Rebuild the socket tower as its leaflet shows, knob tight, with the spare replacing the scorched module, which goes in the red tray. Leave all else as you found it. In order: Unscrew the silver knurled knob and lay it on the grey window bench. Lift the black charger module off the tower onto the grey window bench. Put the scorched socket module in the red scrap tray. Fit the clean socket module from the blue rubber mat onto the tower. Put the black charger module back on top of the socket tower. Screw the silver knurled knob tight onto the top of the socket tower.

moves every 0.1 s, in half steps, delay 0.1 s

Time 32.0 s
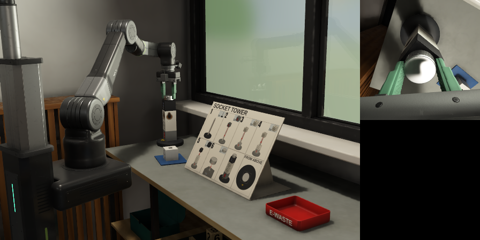C512 R483589780500600500585500448048e438507701

hold
hold
R500498496500508500500
R500498496500548500500
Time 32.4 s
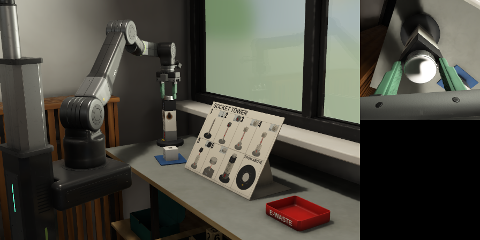C512 R482589780500600500585500447057e438507701

R501496498500588500500
R501496498500606500500
R499498497500608500500
R500500496500608500500
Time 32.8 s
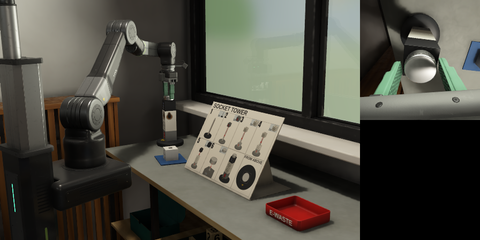C512 R482589780500600500535500406057e438507701

R500498496500610500500
R499498497500610500500
R499498497500610500500
R499498497500608500500
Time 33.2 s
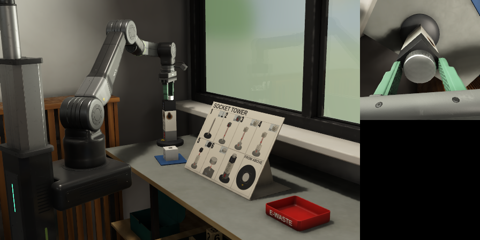C512 R482589780500600500454500411057e438507701

R501498498500608500500
R501498498500610500500
R499498497500610500500
R500498496500608500500
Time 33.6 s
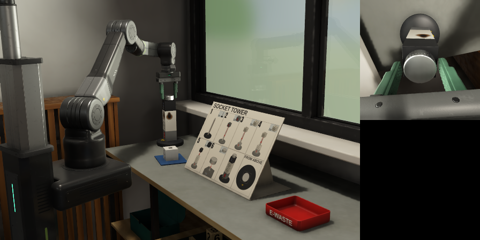C512 R483589780500600500403500474057e438507701

R500498496500608500500
R499498497500610500500
R499496497500610500500
R499498497500610500500
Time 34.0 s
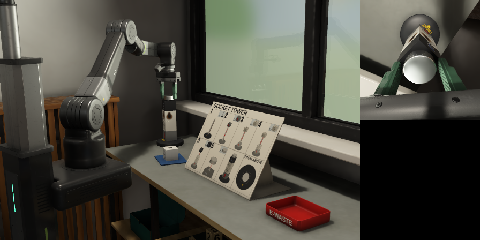C512 R482589780500600500416500554057e438507701

R501498498500610500500
R501498498500608500500
R500498496500608500500
R500498496500610500500
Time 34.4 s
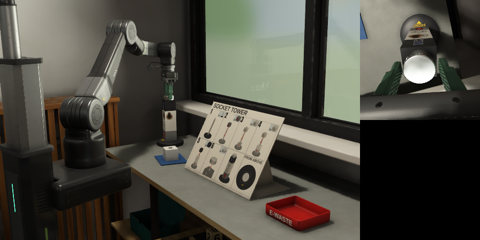C512 R482589780500600500484500599057e438507701

R499498497500610500500
R499498497500608500500
R499498497501608498500
R499498497501610498500
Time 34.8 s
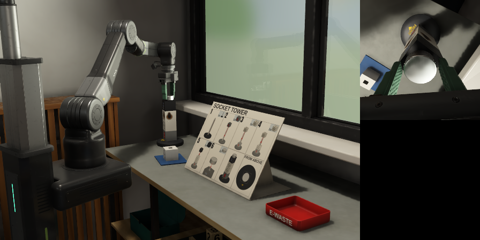C512 R482589780500600499562501578057e438508702

R499498497502610501500
R502498497502608501500
R502498497500602500500
R499498497500564500500
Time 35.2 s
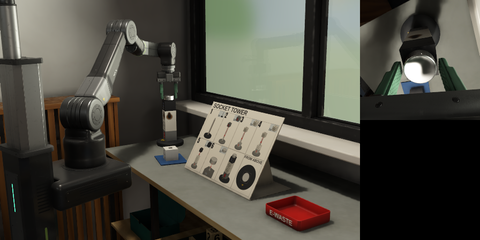C512 R483589780500600500600500507057e438507701

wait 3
R499498497500500500460
R499498497500500500460
R501498498500500500460
hold
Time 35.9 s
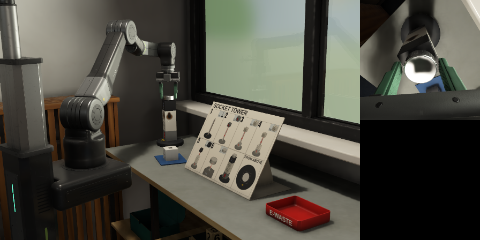C512 R482589780500600500599500488057e438507701

R500498496
R500498496500500500460
R500498496500500500490
R500498496500500500490
R500498496500474500490
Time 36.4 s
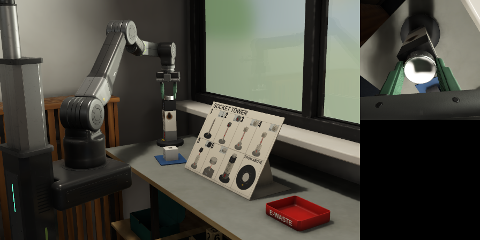C512 R483589780500600500599500488047e438507701

R500498496500430500500
R500498496500402500500
R500498496500392500500
R500498496500390500500
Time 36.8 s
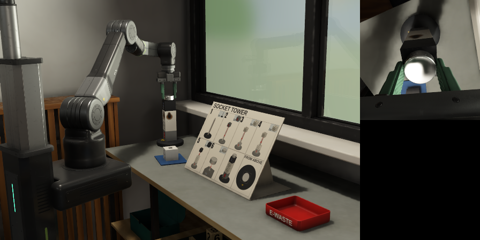C512 R482589780500600500595500532047e438507701

R500498496500390500500
R500498496500390500500
R500498496500390500500
R499498497500392500500
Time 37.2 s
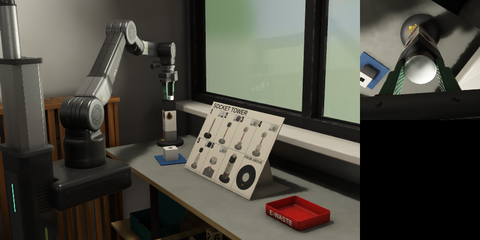C512 R482589780500600500539500592047e438507701

R499498497500392500500
R499498497500390500500
R501498498500390500500
R501498498500390500500
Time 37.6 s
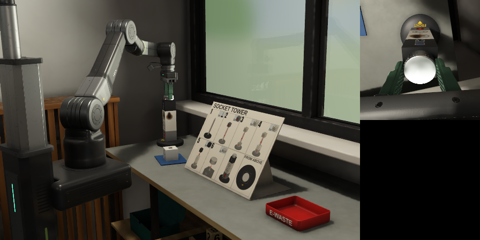C512 R482589780500600500458500591047e438507701

R501498498500390500500
R501498498500392500500
R499498497500392500500
R499498497500390500500
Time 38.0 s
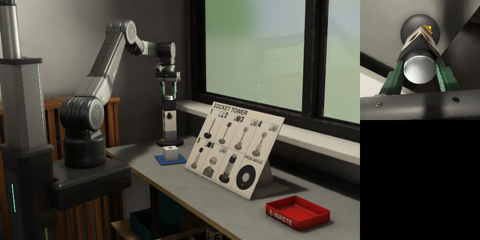C512 R482589779500600500405500530047e438507701

R499496497500390500500
R499496497500390500500
R499496497500390500500
R499496497500392500500
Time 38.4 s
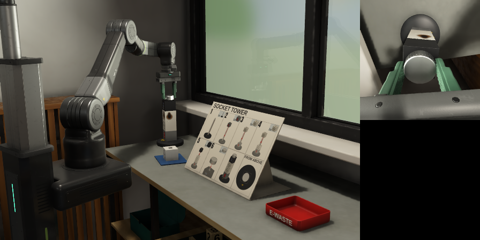C512 R483589780500600500414500449047e438507701

R499496497500392500500
R499496497500390500500
R499496497500390500500
R498496496500390500500
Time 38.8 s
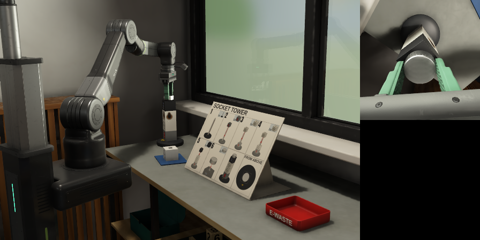C512 R483589780500600500480500402047e438507701

R498496496500390500500
R498496496500390500500
R498496496500392500500
R498496496500416500500
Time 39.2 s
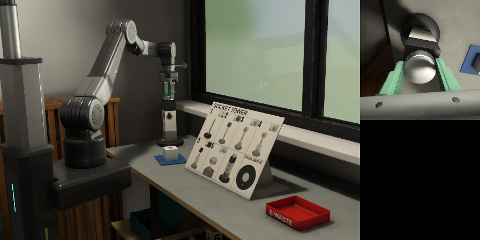C512 R483589780500600500559500419047e438507701

R498496496500460500500
hold
hold
R499498497500500500500
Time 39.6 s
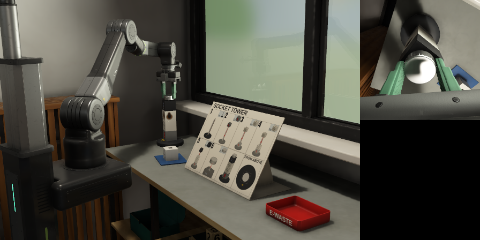C512 R483589780500600500585500447047e438507701

hold
hold
hold
R499498497500500500500
hold
hold
hold
R499498497500500500510
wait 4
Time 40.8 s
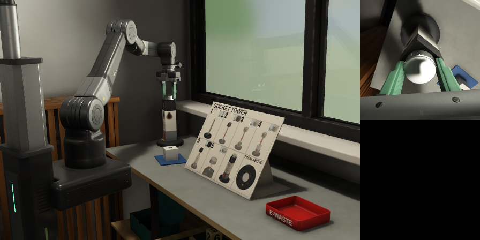C512 R483589780500600500585500448052e438507701

hold
hold
R500498496500530500500
R500498496500574500500
R500496496500602500500
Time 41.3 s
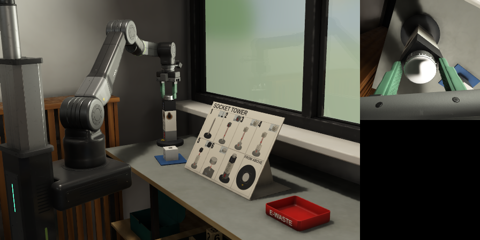C512 R482589780500600500580500440057e438507701

R500496496500608500500
R499498497500608500500
R499498497500610500500
R499498497500610500500
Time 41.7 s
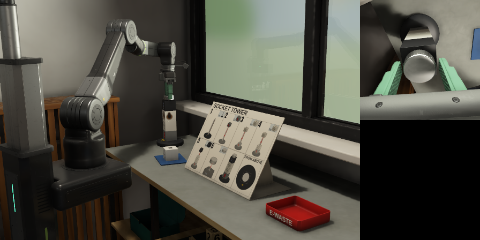C512 R482589780500600500513500401057e438507701

R501498498500610500500
R501498498500608500500
R500498496500608500500
R500498496500610500500
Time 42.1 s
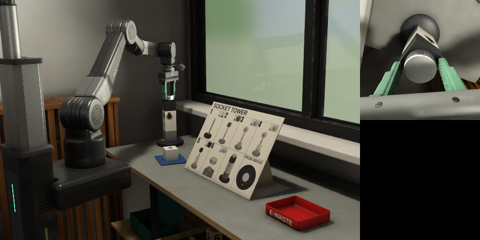C512 R483589780500600500435500424057e438507701

R499498497500610500500
R499498497500608500500
R499498497500608500500
R499498497500610500500
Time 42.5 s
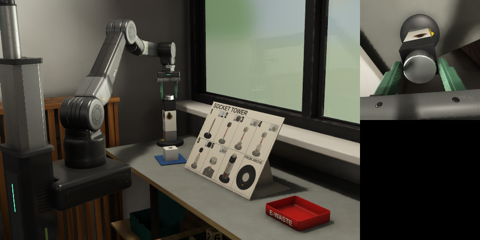C512 R482589780500600500400500497057e438507701

R501498498500610500500
R501498498500608500500
R500498496500608500500
R500498496500610500500
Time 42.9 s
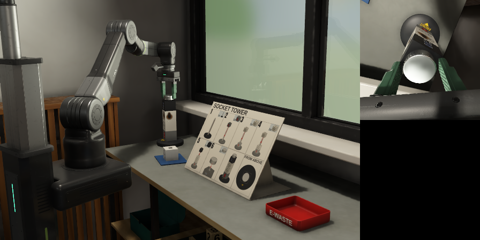C512 R483589780500600500431500572057e438507701

R499498497500610500500
R499498497500608500500
R499498497500608500500
R500498496501610498500
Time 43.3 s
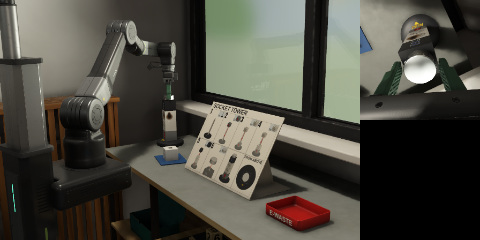C512 R482589780500600499507501600057e438507701

R500498496501610498500
R499498497502608501500
R501498498502608501500
R501496498500610500500
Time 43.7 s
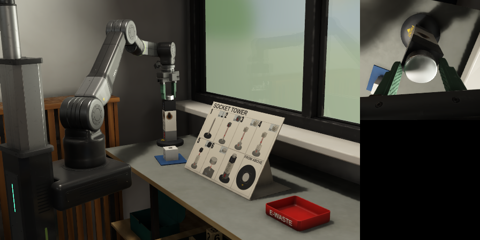C512 R482589779500600500578500562057e438507701

R499496497500610500500
R499498497500580500500
R499498497500534500500
R499498497500508500500
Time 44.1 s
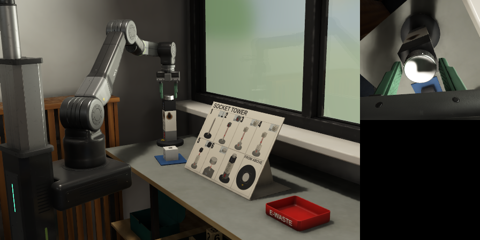C512 R482588780500600500600500492057e438507701

hold
R500498496501500498460
R502498497501498498460
R501498498500498500460
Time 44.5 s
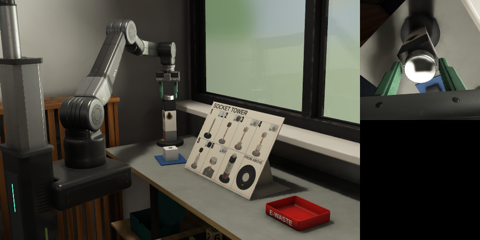C512 R482589779500600500599500488057e438507701

hold
hold
hold
R500498496500500500490
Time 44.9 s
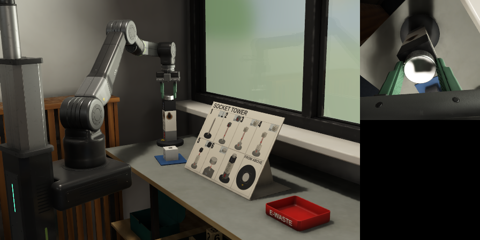C512 R483589780500600500599500489048e438507701

R500498496500472500490
R500498496500426500490
R500498496500398500500
R500498496500392500500
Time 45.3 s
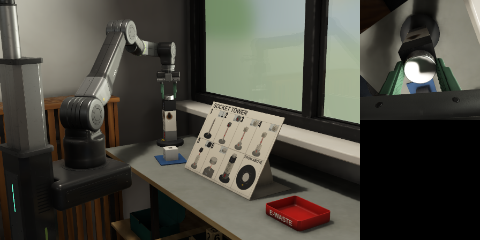C512 R483589780500600500599500515047e438507701

R500498496500392500500
R500498496500390500500
R500498496500390500500
R500498496500390500500
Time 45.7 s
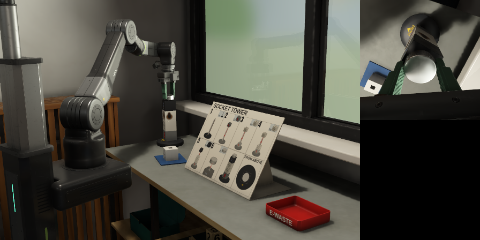C512 R482589780500600500556500583047e438507701

R500498496500390500500
R499498497500390500500
R499498497500390500500
R499498497500392500500
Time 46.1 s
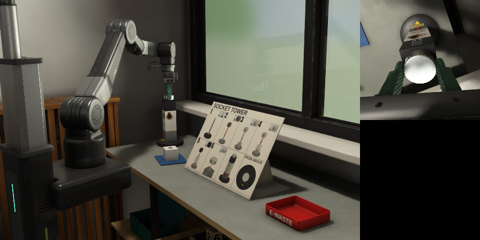C512 R482589780500600500476500597047e438507701

R500498496500392500500
R500498496500390500500
R499498497500390500500
R499498497500392500500
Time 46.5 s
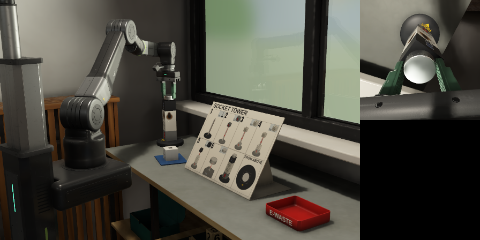C512 R482588780500600500412500547047e438507701

R499498497500392500500
R499498497500390500500
R499498497500390500500
R499498497500390500500
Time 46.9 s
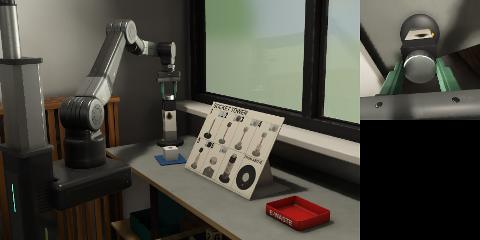C512 R483588780500600500406500466047e438507701

R499496497500390500500
R499496497500390500500
R499496497500392500500
R499494497500392500500
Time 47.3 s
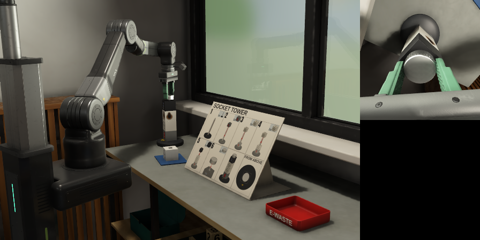C512 R483588780500600500462500407047e438507701

R500496496500390500500
R500496496500390500500
R499496497500392500500
R499496497502392501500
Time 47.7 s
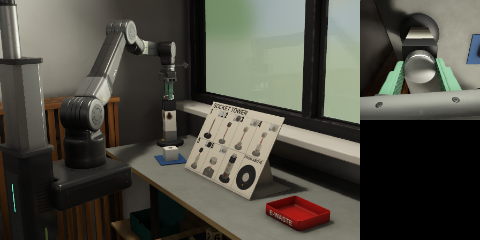C512 R483588780500600500543500410047e438507701

R500496496502420501500
R500496496500464500500
hold
hold
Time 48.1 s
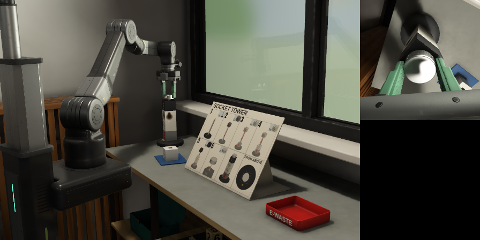C512 R482588780500600500585500447047e438507701

hold
R501492498
R501488498
R500486496
R500486496
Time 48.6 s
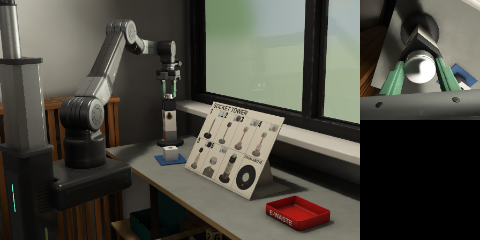C512 R483587780500600500585500447047e438507701

R499486497
R499486497
R499486497
R501486498
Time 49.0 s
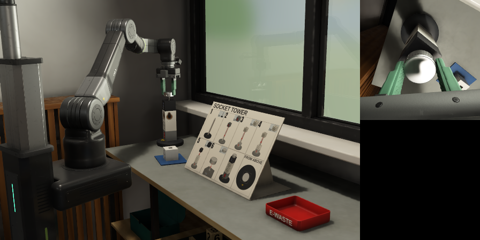C512 R482584779500600500585500447047e438506700

R501490498
hold
hold
R497490494500502500500
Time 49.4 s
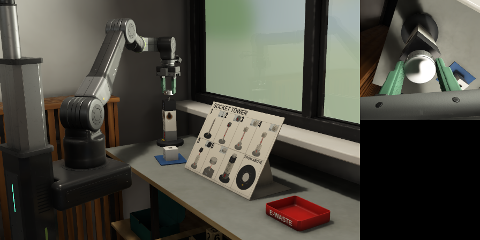C512 R483582780500600500585500447047e438506700

R493482489500506500500
R485484478500514500500
R478492467500522500500
R469496457500530500500
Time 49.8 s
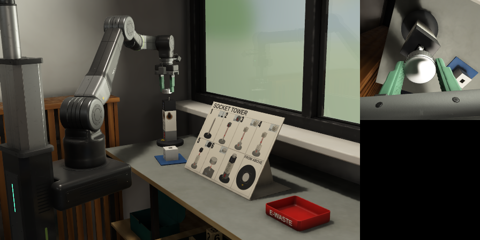C512 R480580777500600499581500441047e437503698

R465498452500536500500
R464500450500538500500
R465504452500536500500
R466510455500536500500
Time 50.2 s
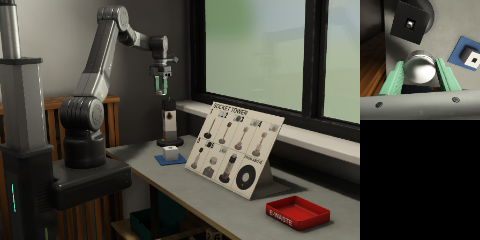C512 R473581767500600500562500421047e432494690

R467514456500538500500
R469518457500538500500
R471522458500536500500
R472526461500536500500
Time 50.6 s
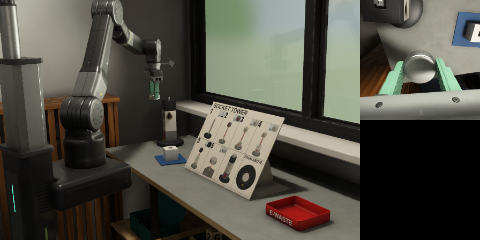C512 R465585758500600500537500407047e428488683

R472530464500538500500
R474534465500538500500
R476538466500536500500
R477542468500536500500
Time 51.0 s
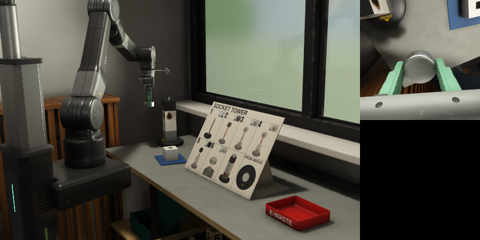C512 R459594750500600500505500400047e425485679

R477544471500538500500
R479548472500538500500
R482550471500538500500
R482552471500536500500
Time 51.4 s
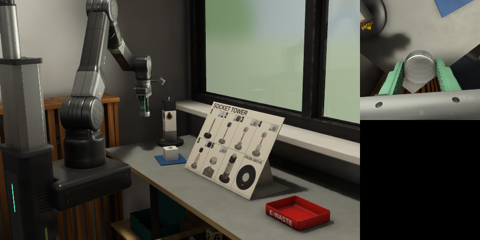C512 R454605744500600500476500403047e423485681

R481552473502536501500
R480550475502538501500
R481550473500538500500
R481552473500536500500
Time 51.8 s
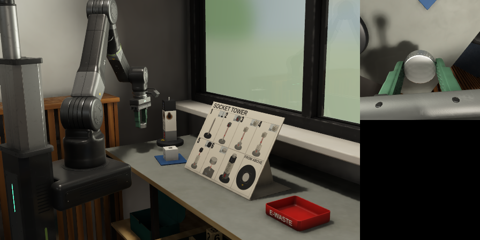C512 R450615739500600500453500412047e423487683

R481552473500536500500
R481550473500538500500
R481552473500536500500
R484554475500532500500
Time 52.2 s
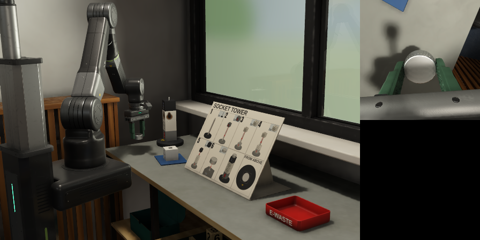C512 R446627734500600500430500429047e422491688

R487556479500526500500
R491546488500514500500
R496532495
R499514497
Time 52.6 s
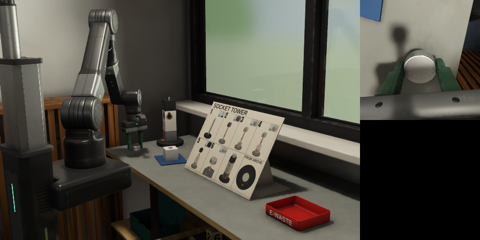C512 R444639731500600499420500441047e422496695

R501502498
hold
hold
R499510497
R499522497
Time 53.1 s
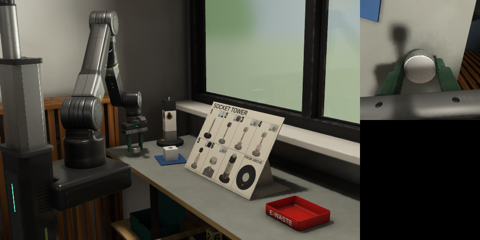C512 R444640731500600500420500440047e422498697

R499524497
R501520498502502501519
hold
hold
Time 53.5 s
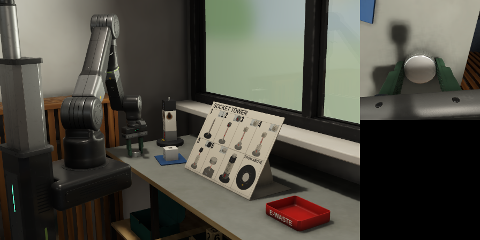C512 R444645731500600500419500441047e423502700

R499498497
hold
hold
R501488498501500498505
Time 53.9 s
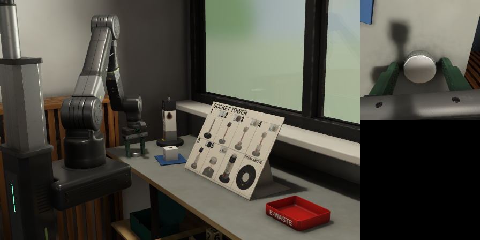C512 R444646731500600500419500441066e423502700

R501472498501500498517
R502450501500502500500
R504436505500508500500
R511440513500518500500
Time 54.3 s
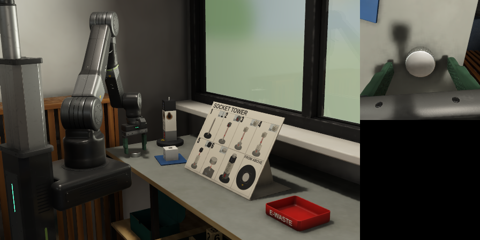C512 R444640731500600500419500442083e422498696

R519448520500526500500
R524454527500532500500
R525458528500536500503
R525460528500536500500
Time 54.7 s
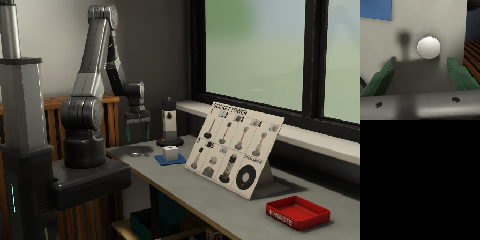C512 R448628736500600500409500458083e423492690

R524460530500536500500
R524458530500536500500
R525458528500536500500
R524460527500536500500
